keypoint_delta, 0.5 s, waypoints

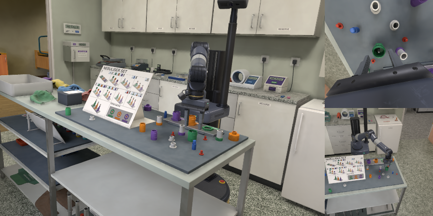R 156 335 1044, 0 100 0, -83 0 56, 56. Base. Camera 421, 1 25 97, 100 -6 0

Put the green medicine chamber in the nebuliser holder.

R500525500501501502500500500
